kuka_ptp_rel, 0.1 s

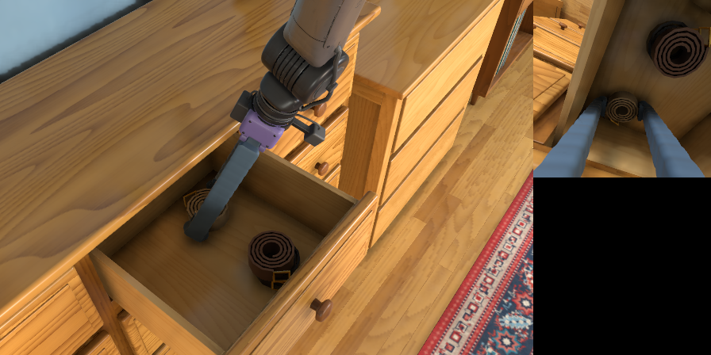R joints 72 50 105 68 19 -112, 394 -734 28, 38 -19 -91, 43 90 -1, 80. Torso joints 204. Camera 346 -105 793, -7 -67 -74, -99 11 -1

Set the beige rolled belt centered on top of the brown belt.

PTP_REL {A1 0.06, A2 -0.53, A3 0.74, A4 0.63, A5 -0.08, A6 -0.73}
GRIP(54.3)
